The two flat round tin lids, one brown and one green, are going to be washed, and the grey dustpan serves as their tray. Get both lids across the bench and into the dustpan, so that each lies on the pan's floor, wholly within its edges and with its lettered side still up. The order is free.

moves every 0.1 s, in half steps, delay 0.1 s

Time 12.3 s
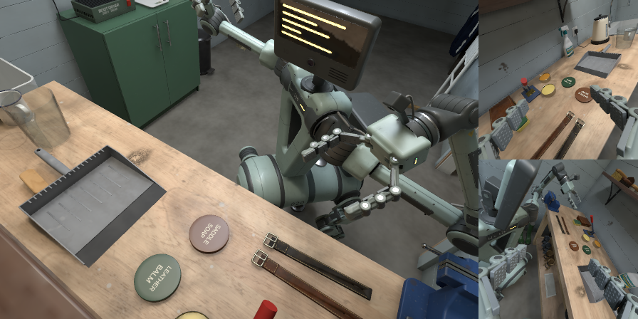C549 R497572432538551423423471443116e484612525 L543589313415541466466509594116e644632315

hold
R499508486502502500500
R499518465506506499500
R500530439510510498500
R501542420512514498500
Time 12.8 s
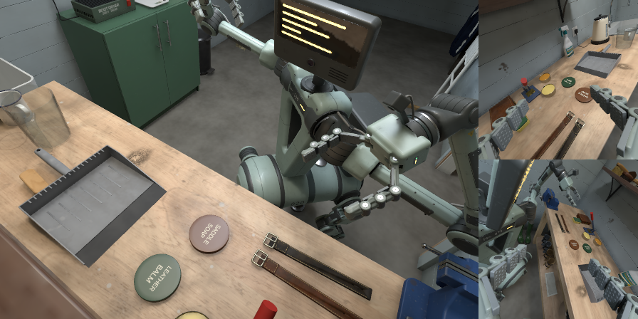C549 R496575427536553423421473445116e483611524 L543589313415541466466509594116e644632315

R499548411514518497500
R498548409514518497500
R498548407514518497500
R498550407514518497500
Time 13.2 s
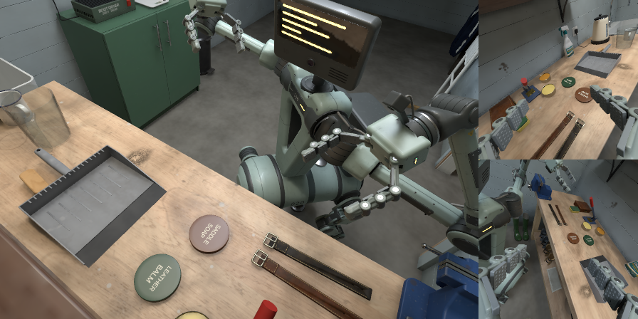C549 R496585407528560425414480452116e480608515 L543589313415541466466509594116e644632315

R498550407514520497500e488474447
R498550407514520497500e491468443
R498548409512518498500e492472436
R498550409512518498500e494472430
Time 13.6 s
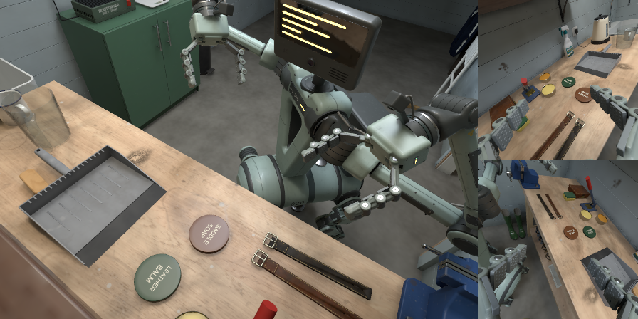C549 R496596387519568429408487463116e477602503 L543589313415541466466509594116e644631315

R498552409514520497500
R498550409514520497500
R498552409514518497500
R498554409514520497500
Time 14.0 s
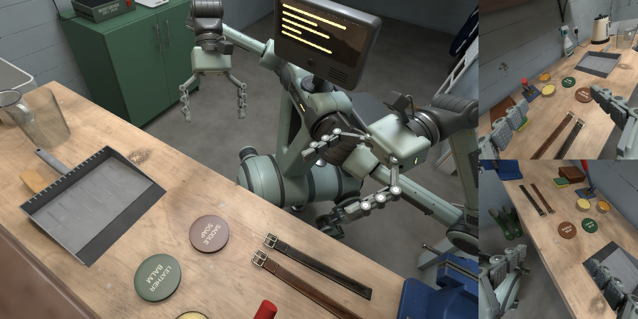C549 R496607367511575435404493475116e476596486 L543589313415541466466509594116e644632315

R498554409512520498500
R499554411512520498500
R497558413514520497500
R498560415514520497500
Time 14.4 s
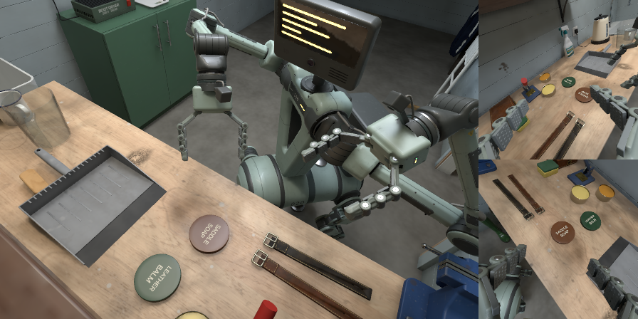C549 R496620347504582442401497488116e479592466 L543589313415541466466509594116e644631315

R498562419514520497500
R498562427512520500500
R498556439510518500500
R497546454508514498500
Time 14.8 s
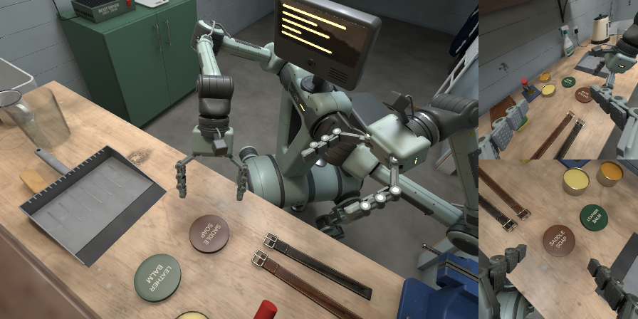C549 R495633330498588452400499502116e485593445 L543589313415541466466509594116e644631315

R497536466506510499500
R498526478504508499500
R498514488
R499504496500502500500
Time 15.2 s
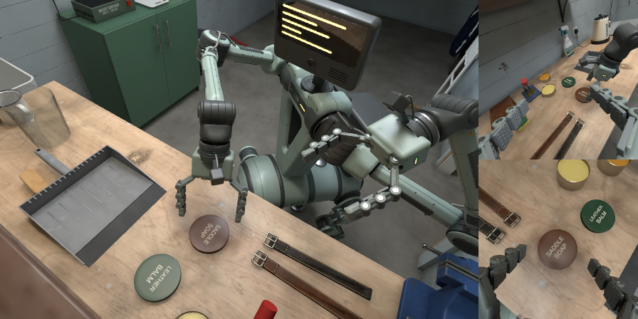C549 R495640324496590456400500509116e490595435 L543589313415541466466509594116e644632315

hold
hold
R500502500
R499512494
R500524488
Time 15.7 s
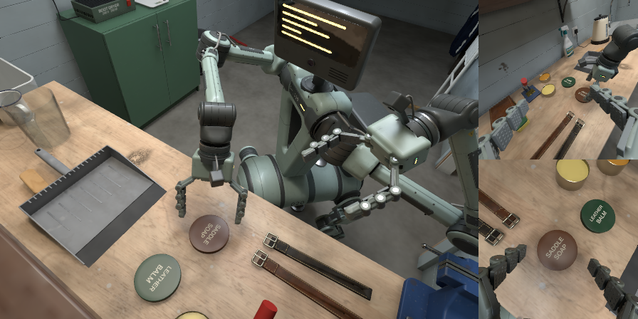C549 R495641323496590456400500510116e490596435 L543589313415541466466509594116e644632315

R501530485
R501528485
R500520488
R498516492
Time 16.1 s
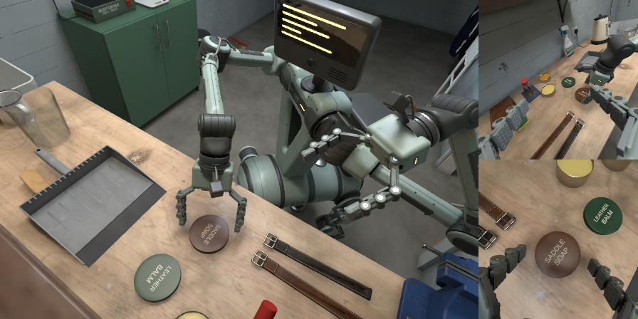C549 R495646320496590456400500510116e491599432 L543589313415541466466509594116e644632315

R499512496
R499508496500500500474
R499504496
R500504498
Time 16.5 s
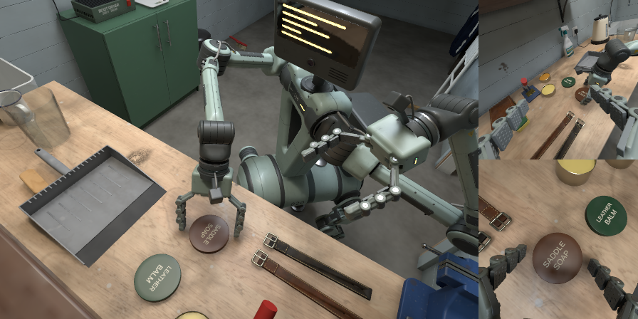C549 R495649319496590456400500510116e491600431 L543589313415541466466509594116e644632315

hold
hold
hold
hold
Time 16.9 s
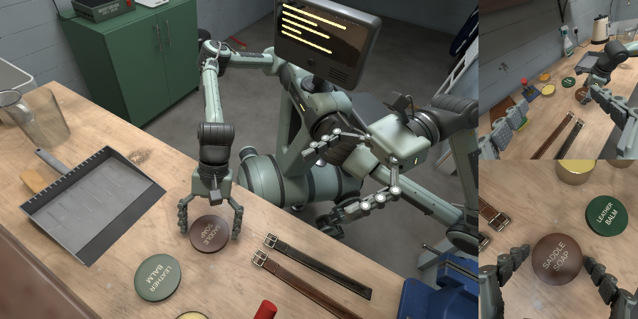C549 R495650319496590456400500510101e491600431 L543589313415541466466509594116e644632315

hold
hold
R496478503500500500495
R489452506
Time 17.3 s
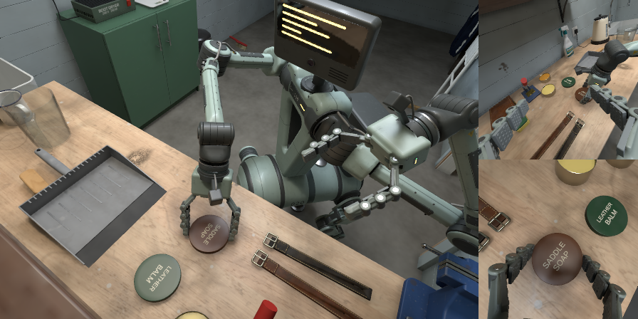C549 R495649319496590456400500510094e491600431 L543589313415541466467509594116e644632315

R468434514500502500500
R449432522500506500500
R429446534500512500500
R416468541500514500500
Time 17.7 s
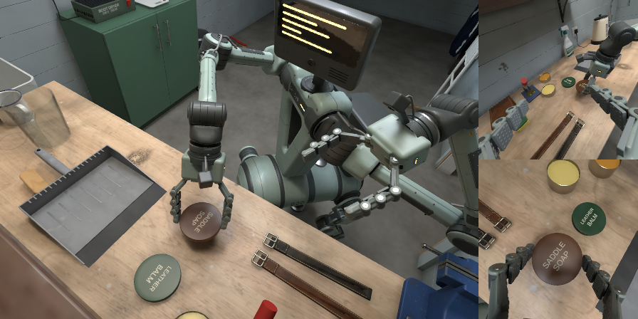C549 R488637322495590456401500512094e491596433 L543589313415541466467509594116e644632315

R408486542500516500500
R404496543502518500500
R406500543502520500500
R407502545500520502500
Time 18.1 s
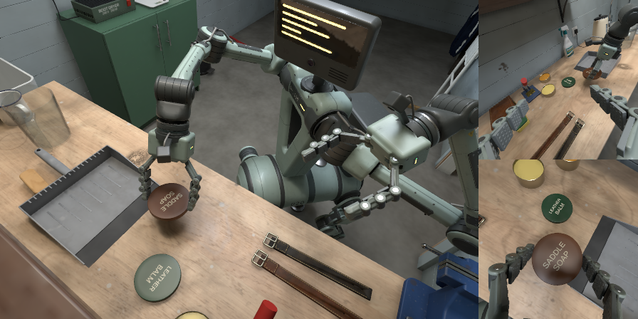C549 R469632331490590457403501524094e487595440 L543589313415541466467509594116e644632315

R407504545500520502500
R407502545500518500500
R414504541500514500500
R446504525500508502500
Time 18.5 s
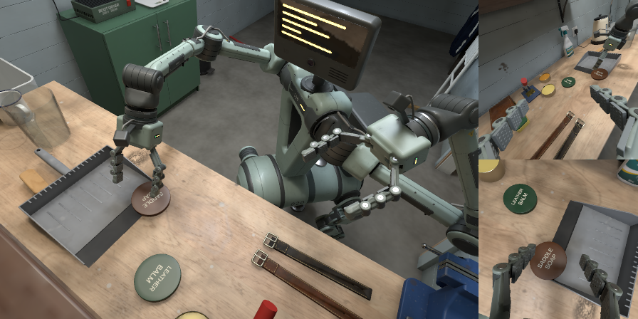C549 R448633341484590459407501538090e484596445 L543589313415541466467509594116e644632315

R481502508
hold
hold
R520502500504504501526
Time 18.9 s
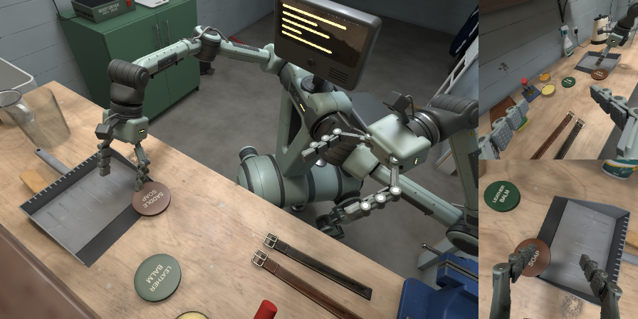C549 R441633344482590460409500541090e483597446 L543589313415541466466509594116e644632315

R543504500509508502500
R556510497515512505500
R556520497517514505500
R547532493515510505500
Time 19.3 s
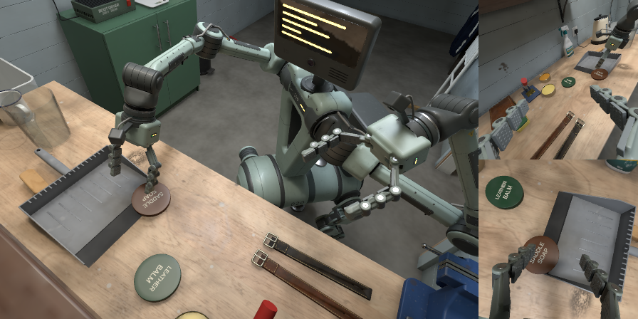C549 R449634344478592467411495546093e485594445 L543589313415541466466509594116e644632315

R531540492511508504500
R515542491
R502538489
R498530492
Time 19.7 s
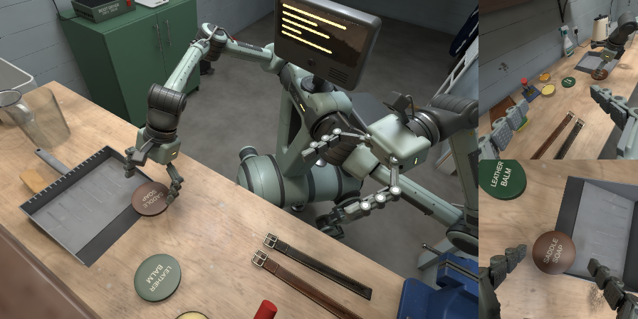C549 R456642342473593476415489551116e487594441 L543589313415541466466509594116e644632315

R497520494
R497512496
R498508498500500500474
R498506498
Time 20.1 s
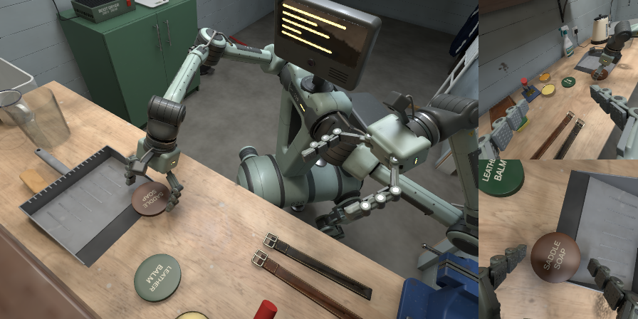C549 R456647341474593476414489551116e487596439 L543589313415541466466509594116e644632315

hold
hold
R500500500
hold
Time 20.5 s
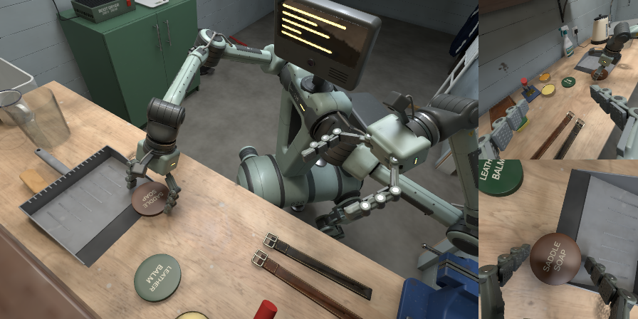C549 R455648341474593476414489551101e487597439 L543589313415541466466509594116e644632315

hold
hold
R500502500500500500493
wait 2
R496476501
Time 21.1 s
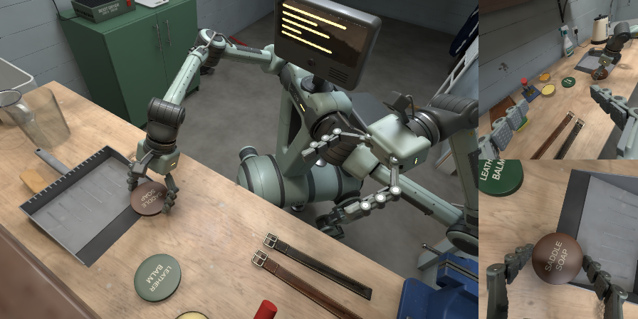C549 R455648341474593476414489551096e487597439 L543589313415541466467509594116e644632315

R491448504500500498500
R471428510495502495500
R450428516493504493500
R425454525491504494500
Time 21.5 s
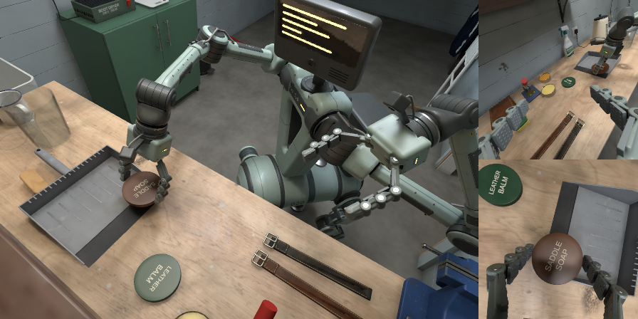C549 R451636342476594474415492552096e488594439 L543589313415541466466509594116e644632315

R416486529491504494500
R420504528491504496500
R437508522495502497500
R458508514
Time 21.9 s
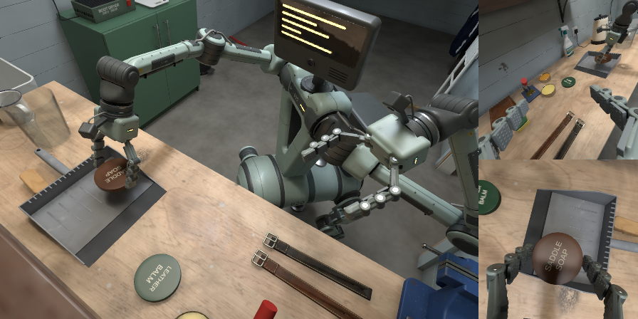C549 R434633348480593469416500554096e486596440 L543589313415541466466509594116e644632315

R475506507
R486502503
R496500501
hold
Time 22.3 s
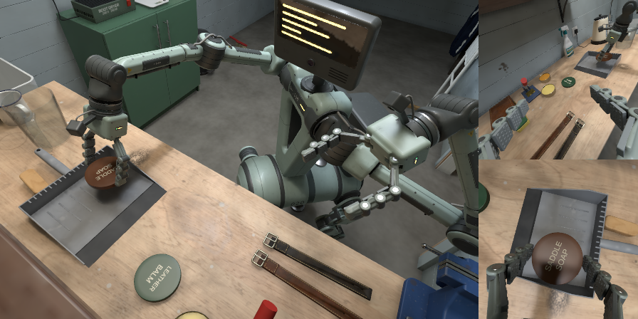C549 R429634350480593469416500554096e487599438 L543589313415541466466509594116e644632315

hold
R502518500
R506538499
R504546499498500500500
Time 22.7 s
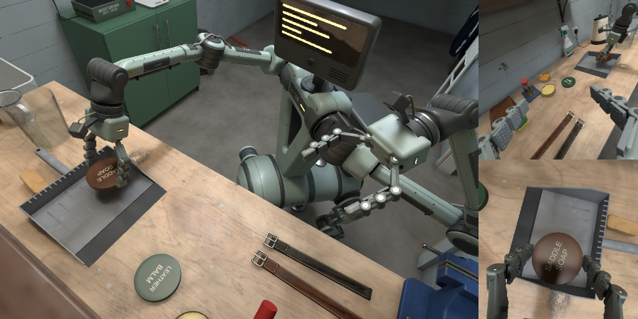C549 R430637350480593469416500554096e486599439 L543589313415541466467509594116e644632315

R502542500
R502536502
R502530500
R500522500
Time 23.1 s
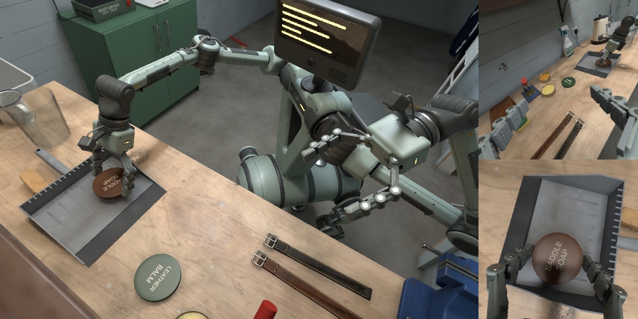C549 R430646350480593468416500554096e482603443 L543589313415541466467509594116e644632315

R500514500500500500510
R500506500
hold
R500500500
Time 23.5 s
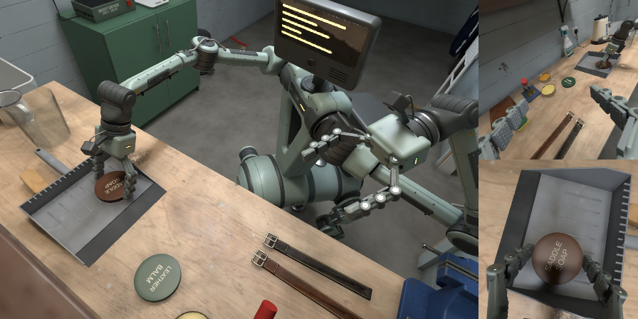C549 R430648350480593468416500554099e481604444 L543589313415541466466509594116e644632315

hold
hold
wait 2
R500476502 L498508502501492496500
R503450504500500500510 L495516507504484491500
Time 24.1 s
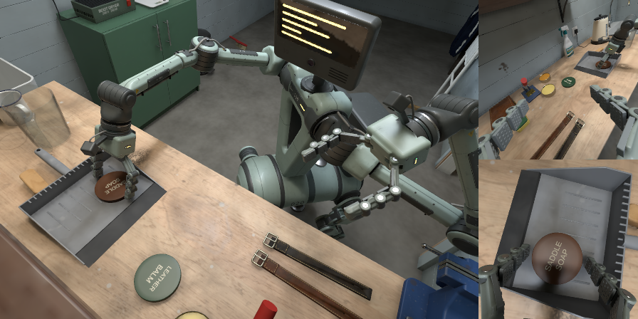C549 R430648350480593468416500554106e481604444 L543589313415541466466509594116e644632315

R509426513 L488522511506478487500
R514416522 L476528511507476482500
R522418539 L456532506508478476500e468404480
R532430551498500502500 L439536500509482474500e437404459
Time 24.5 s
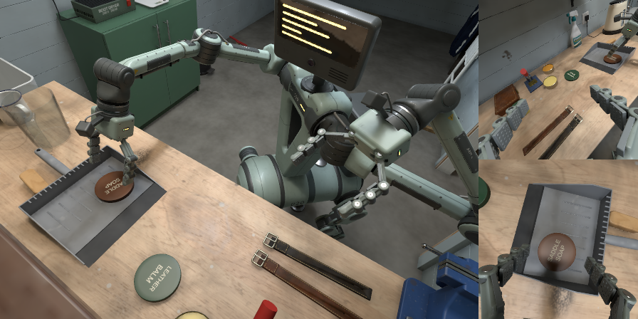C549 R432634352480593468416500554107e483597445 L540594315426550455453509588116e644619315

R539446564496500503500 L421542493511490475500e422418456
R547460574496500501500 L412546487512496479500
R550472580496500501500 L411546481513500483500
R550482578494500501500 L410546477511504486500
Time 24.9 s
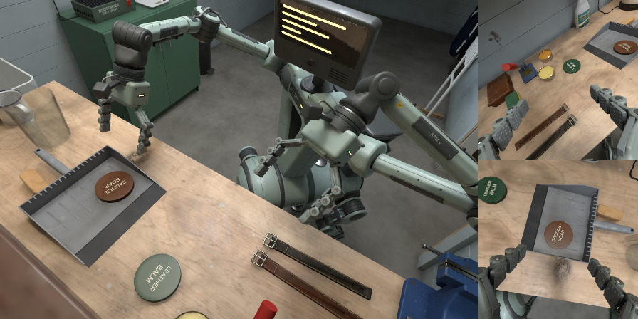C549 R440621366477591466416499554116e481589464 L524603314441567454447512584116e628600307

R546492570496500501500 L411550473510508488500
R541498563498498500500e505490578 L413552472510508490500
R534500550 L417552469513508491500
R526500540500500498500 L417552469513508491500
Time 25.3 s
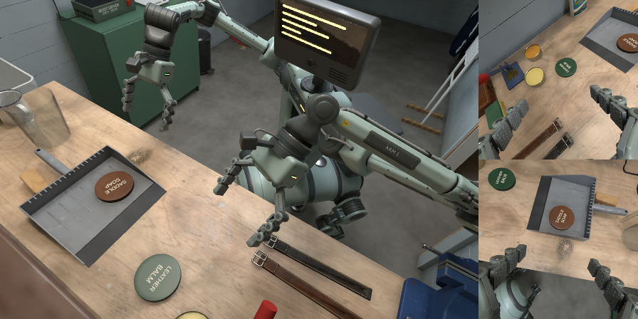C549 R450618382475589462416499554116e480586485 L505614308448576462451510587116e613591302

R518502527500500498500 L418556467511510492500
R512502518 L420558467511510492500
R506500509 L427556469511508494500
L433556472509508494500
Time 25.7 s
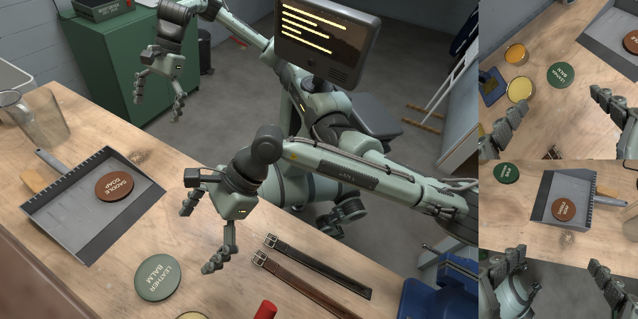C549 R455618388475589462416500554116e481586493 L487626301453584473457505590116e599587300

L447550478507506495500
R500502500500500500500 L460542481507506497500
L471530487506504499500
L482520491502504500500
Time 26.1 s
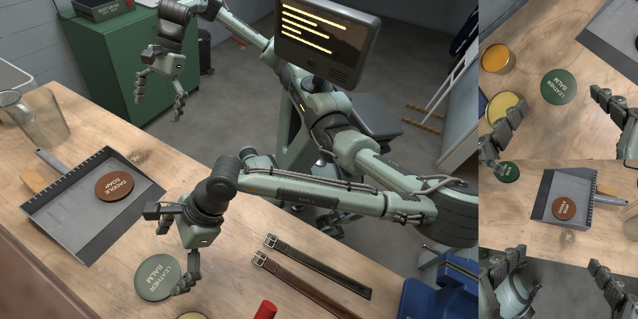C549 R455618389476589462416500554116e481586493 L475638296456588480461501592116e587585299

L491508498500502500500
hold
hold
hold
